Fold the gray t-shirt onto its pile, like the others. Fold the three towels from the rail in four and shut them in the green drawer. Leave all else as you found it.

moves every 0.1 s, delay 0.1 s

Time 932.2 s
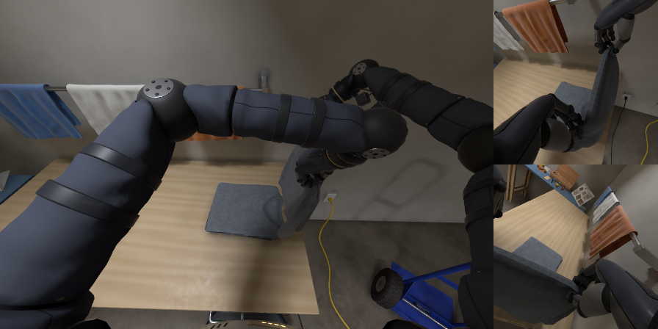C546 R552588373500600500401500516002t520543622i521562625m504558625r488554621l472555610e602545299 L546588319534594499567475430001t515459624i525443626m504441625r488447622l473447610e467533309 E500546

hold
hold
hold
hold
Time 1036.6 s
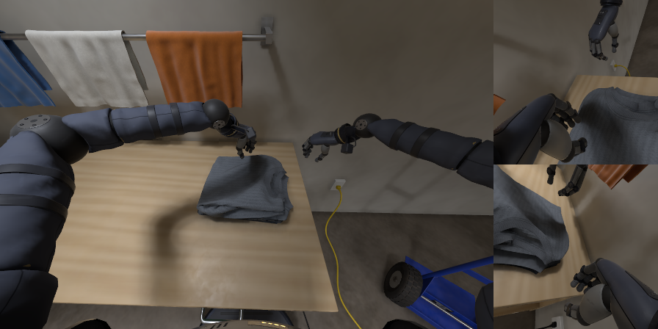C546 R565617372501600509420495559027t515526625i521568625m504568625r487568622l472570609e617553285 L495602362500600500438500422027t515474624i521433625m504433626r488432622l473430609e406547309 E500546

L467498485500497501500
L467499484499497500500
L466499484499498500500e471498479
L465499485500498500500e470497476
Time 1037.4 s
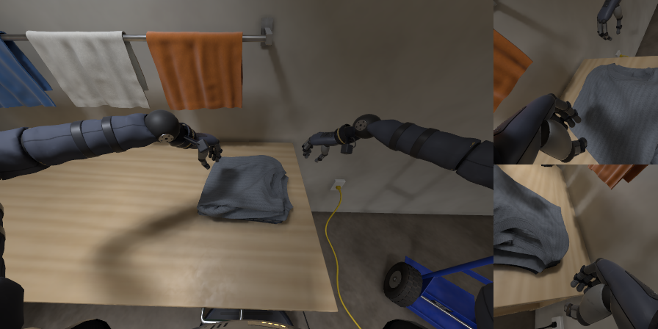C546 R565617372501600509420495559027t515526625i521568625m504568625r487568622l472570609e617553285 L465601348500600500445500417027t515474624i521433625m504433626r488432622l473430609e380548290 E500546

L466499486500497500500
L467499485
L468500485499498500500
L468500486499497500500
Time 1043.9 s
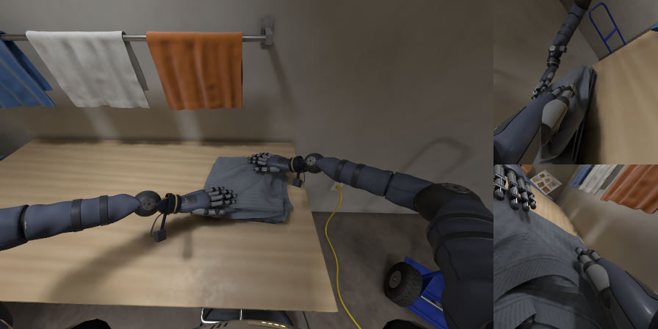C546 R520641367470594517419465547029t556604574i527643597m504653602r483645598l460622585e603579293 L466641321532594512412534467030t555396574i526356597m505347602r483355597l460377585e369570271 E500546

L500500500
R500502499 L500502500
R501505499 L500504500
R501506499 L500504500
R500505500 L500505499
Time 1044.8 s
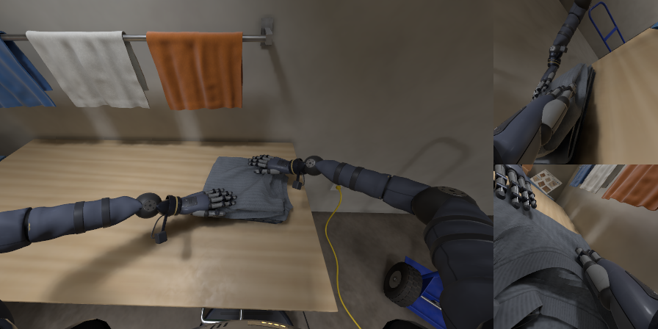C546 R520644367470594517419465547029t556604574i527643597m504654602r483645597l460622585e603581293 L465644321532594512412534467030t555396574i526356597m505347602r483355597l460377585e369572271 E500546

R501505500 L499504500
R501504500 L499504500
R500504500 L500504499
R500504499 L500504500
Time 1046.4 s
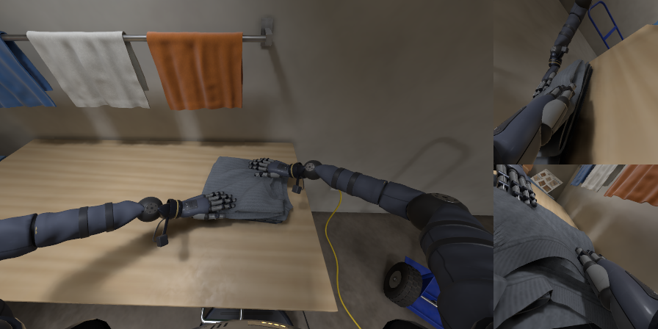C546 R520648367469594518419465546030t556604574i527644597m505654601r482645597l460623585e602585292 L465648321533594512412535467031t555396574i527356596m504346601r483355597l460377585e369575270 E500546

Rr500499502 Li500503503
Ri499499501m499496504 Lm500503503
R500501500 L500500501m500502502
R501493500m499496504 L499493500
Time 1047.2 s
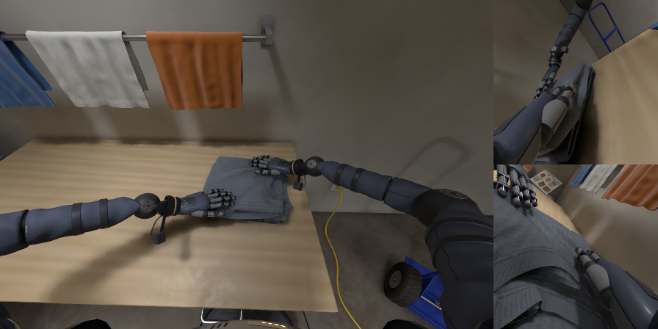C546 R521643367470594517419465547027t556604574i526643598m504651605r482644599l460623585e604581292 L464642321532594512412534467028t555396574i527358599m504348603r483355597l460377585e368571269 E500546

R503475500500502500500i500501499m500502497r500501499e507477503 L497476500500498500500
R504477499499505500500r500501499e509473501 L496477500500494500500m500499499
R505477498499508499500e509467501 L495477500500491500500e494479493
R508476496500510499500e509459501 L494476500500489500500e494481490
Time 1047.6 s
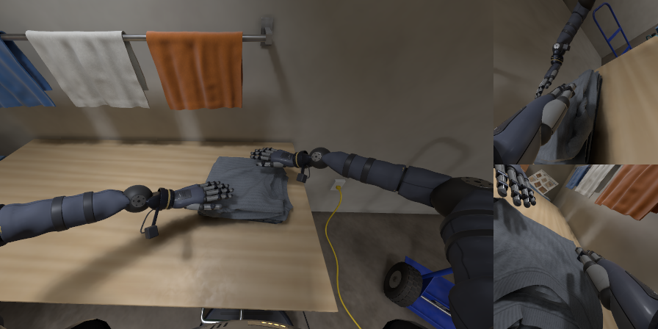C546 R522632367471594518420466550029t556604574i527644597m504653603r482645597l460623585e608571292 L463631321531594513413534463030t555396574i527357597m504347602r483355597l460377585e366564267 E500546

R510476494500510500500e507451500 L492476500500489500500e493488485
R511479492500509500500e506458497 L491480501500490500500
R510482492499507500500e510480491 L491483501500491500500
R510485491499507500500e515500485 L491484501500491500500
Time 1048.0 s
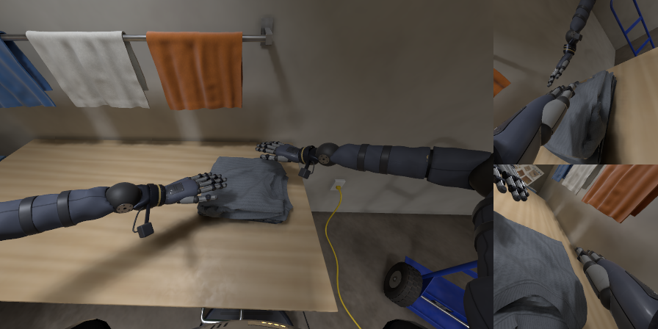C546 R527622365474594522428466560029t556604574i527644597m504653602r482645597l460623585e611552292 L459621322529594518420534450030t555396574i527357597m504347602r483355597l460377585e363559261 E500546

R515483489500509500500 L489482502500489500500
R520480486500511500500 L485480502500488500500
R523477483500511500500 L482478503500488500500
R524479481500511500500 L481480503500488500500
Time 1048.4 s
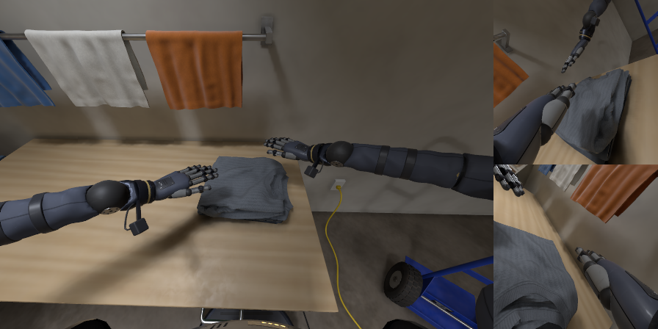C546 R533614360477594525437466570029t556604574i527644597m504653602r482645597l460623585e619554282 L454613323526594523429534438030t555396574i527357597m504347602r483355597l460377585e360558253 E500546

R525481480500511500500 L480482503500488500500
R527483480499510500500 L478484504500488500500
R528486478499510500500 L478486504499488500500
R528487477500509499500 L478488504500489501500
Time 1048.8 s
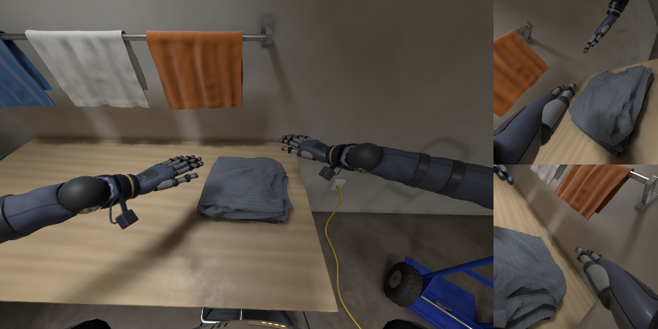C546 R545605351481594528449466579029t556604574i527644597m504653602r482645597l460623585e628555268 L445605324521594527442534426030t555396574i527357597m504347602r483355597l460377585e359555244 E500546

R528489478500509499500 L478489504500490501500
R528491478499508500500 L478491504500490500500
R527493478499508500500 L478493505500491500500
R526494480500508499500 L479494504500492500500
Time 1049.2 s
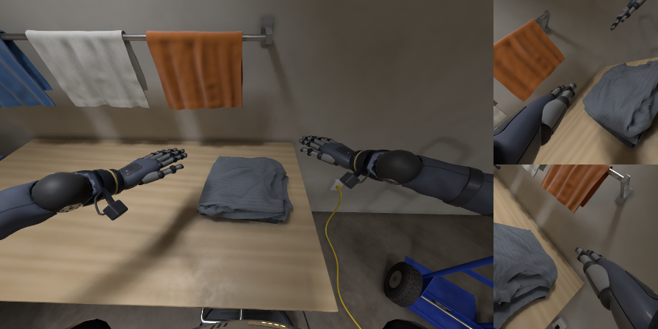C546 R557600341486594530460466585029t556604574i527644597m504653602r482645597l460623585e633554252 L435600326516594530455534418030t555396574i527357597m504347602r483355597l460377585e358554238 E500546

R525495481500507499500 L480496504500492501500
R522497483499505500500 L482498503500493501500
R513499490499503500500 L490499502500496500500
R504500497
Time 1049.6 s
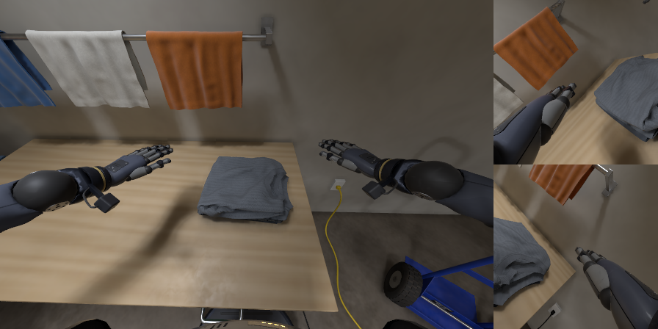C546 R568598333490594532469467589029t556604574i527644597m504653602r482645597l460623585e635554237 L426598328512594531464534413030t555396574i527357597m504347602r483355597l460377585e358553233 E500546

L499500501
hold
hold
hold
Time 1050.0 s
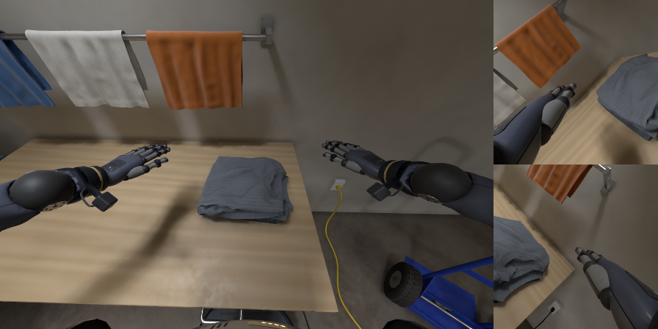C546 R569598332490594531470467590029t556604574i527644597m504653602r482645597l460623585e636554236 L425598328512594531465534412030t555396574i527357597m504347602r483355597l460377585e358553232 E500546

L501500500
Lt503502501i500502502
Lt519519511i498509510m500506506r500502503
Lt522547530i496521519m500519515r502511511l502503504
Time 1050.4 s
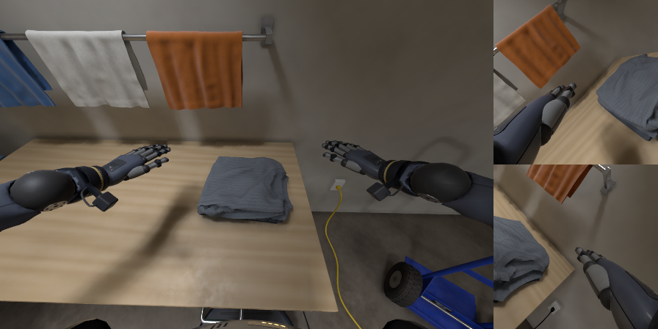C546 R569598332490594531470467590029t556604574i527644597m504653602r482645597l460623585e635554236 L426598329512594531465534412030t556397575i527357597m504347602r483355597l460377585e358553232 E500546

Lt501576544i495530522m500534520r503521517l505508509
Lt457591541i496529518m500532516r504526518l509515514
Lt444574523m500525509r503526513l510515513
Lt457543506m500516504
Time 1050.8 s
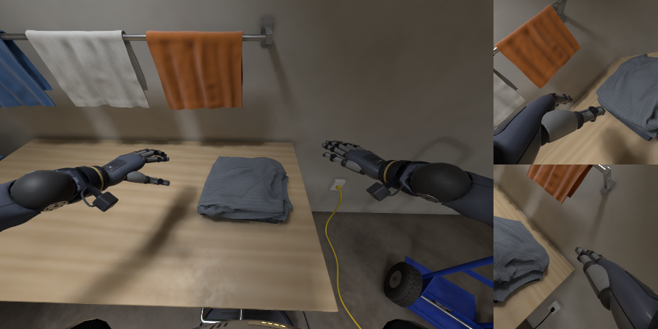C546 R569598332490594531470467590029t556604574i527644597m504653602r482645597l460623585e635554236 L426598329512594531465534412070t564467618i522386620m504378622r485374614l465384594e358553232 E500546

Lt481521497r501511504
Lt490508497l501501501
Rt503498501i500498502 Lt493504499
Rt517483510i498490510m500494506r501498502
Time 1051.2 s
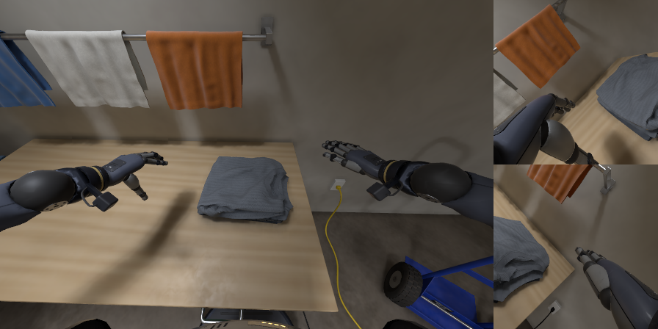C546 R569598332490594531470467590029t556604574i527644597m504653602r482645597l460623585e636554236 L426598328512594531465534412096t520511624i521394624m504393626r487393621l472397603e358553232 E500546

Rt522454529i497482517m500479516r502489511l502497504
Rt503426544i495468523m500469520r504476519l505494507
Rt461409542i496475517m500469516r504469520l509488512
Rt444425525i498484509m500477509r503479512l509487512
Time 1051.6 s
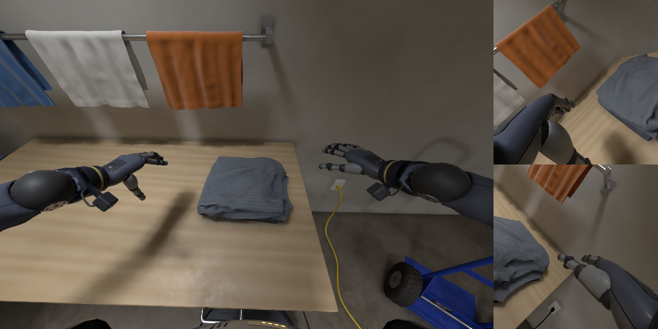C546 R569598332490594531470467590049t577566599i523626613m504634617r484634608l462620589e636554236 L426598328512594531465534412096t515513623i521394624m505393626r487393622l472395602e358553232 E500546

Rt452454506i499491504m500485504r502485506l507489509
Rt478478497m500490501r501492503l503495504
Rt489491497l502496503
R496499503500501502500t495508500i500491502m500489500r500489501l501492505 L499499503500499499500t500486502i500508502m499509500r500508500l501506503
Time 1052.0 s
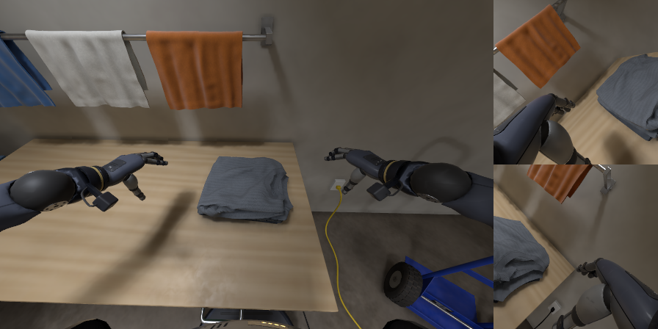C546 R569598332490594531470467590096t520492624i521607624m504609626r488609621l471607600e635554236 L426598328512594531465534412096t515513623i521394624m505393626r487393622l472395602e358553232 E500546

R490497508501502505500t496516501i500488501m500487500r500487500l501490505 L498497509500498496500t500482502i500512502m499512500r500512500l501509505
R485496512501502506500t498516501i500488501m500488500l501491504 L497495514500498493500i500512501r500511500
R482495514501503507500t499512500i500490500m500488500r500489500l501492504 L495495516501497492500t500489500i500510500m500511500r500511500l500506503
R481494516501504509500t500504500i500490500m500489500r500489500l500491503 L495495517501496492500t500496499i500509499m500511499r500511500l500508503
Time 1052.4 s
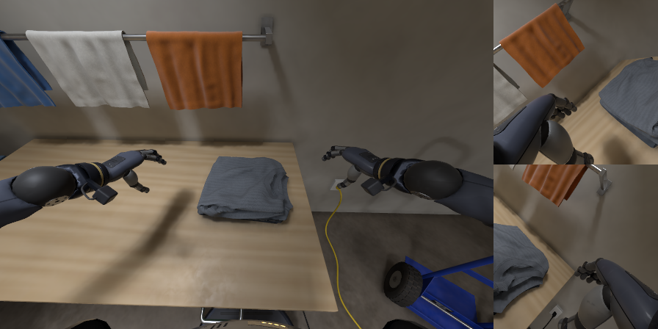C546 R565597335485593532474465590077t515503625i521594626m504595625r488596622l472596606e635554241 L425597332517593532469535412077t515497625i521405626m504404626r487404622l473403606e358553234 E500546

R479494516501504509500t500504500i500496500m500495500r500495500 L495495517500496491500t500499500i500499500m500501500r500505500
R478494517501504509500i500497500m500496500r500496500l500495501e495498528 L495493519500496490500t500490500i500503500m500501500r500504500l500506502
R477493519501504510500t500504500i501500500m500499500r500498500e493497529 L495493521501496490500t499498500i500503500m500503500r500502500l500504501
R476493520501504511500t501512500i500495500m500497500 L494493522501495490500t500492500m500504500
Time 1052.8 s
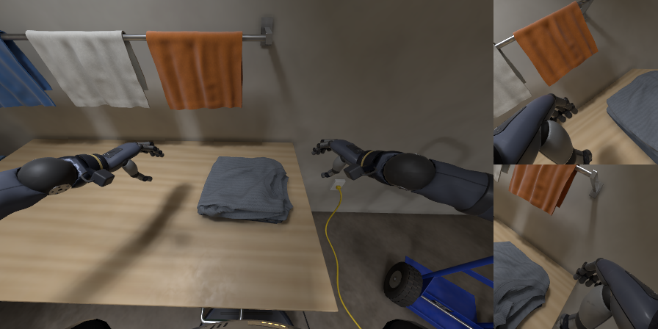C546 R556595342475590535484461591063t515509624i521587626m504587625r488587622l472587609e633554252 L423595340527590533480539410067t515492625i521410626m504410626r488413622l472411609e358554237 E500546

R474493520501505511500t500502500i500499500m500499500 L494494522500495489500t501482497i500510499m500508499l500501500
R473493520501505512500t500497500i500499500 L494493523500495488500t500499500i500501500m500501500
R472492521501505512500 L494492524501495488500t500507500m500501500
R472492522501505512500 L494492524501495488500
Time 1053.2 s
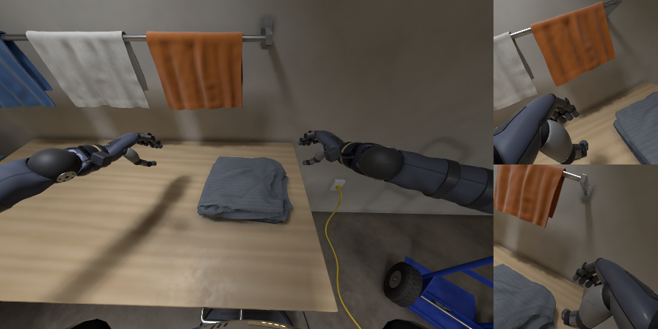C546 R544591351462585538497458591056t515513625i521584626m504584625r488585622l472587609e629555265 L421592350539585536493542409044t516477623i521419625m504417625r488415622l472413609e358555243 E500546

R472492522501505512500 L494492524501495488500
R472493522501506512500 L493492525501494488500
R471493522502506513500e480509529 L494492525501494488500
R471492522502505513500e479510527 L494492524500495488500
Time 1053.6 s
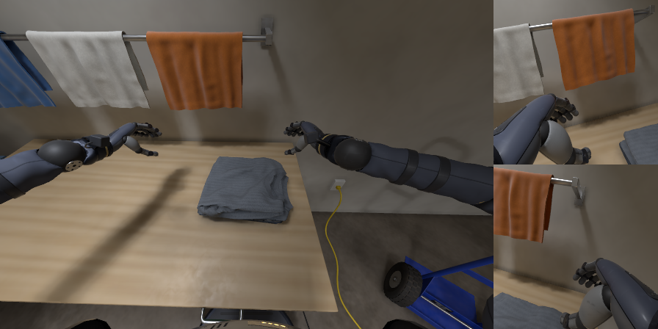C546 R531588362451576542513458590060t515509625i521584626m504585625r488585622l472587609e622560278 L419588361551576540508543410059t515490624i521416626m504416625r488415622l472413609e359556249 E500546

R472492521501505512500e478513525 L493492524500495488500
R472493521501505512500e477513524 L494492524501495488500
R473493521502505512500 L494493523501495488500e504502515
R474493520501505511500 L494493523501495489500e505502516
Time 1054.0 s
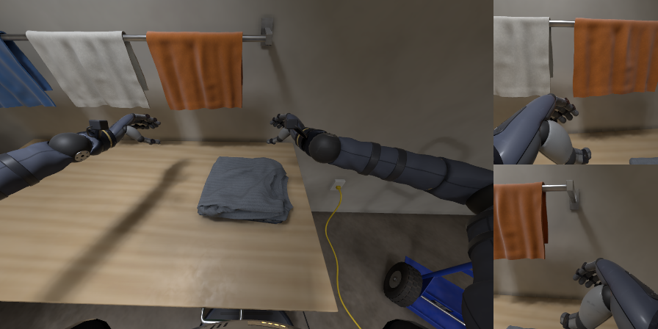C546 R518584371441565548527460588060t515509625i521584626m504585625r488585622l472587609e612564290 L417584372561565545522540411059t515490624i521416626m504416625r488415622l472413609e361557256 E500546

R474493519501505511500 L495493522501495489500e505506514
R475494518501505510500 L495494520500495490500e505508513
R477494517501505510500 L494494519500495490500e505507512
R479495516501504509500 L495494519501496491500
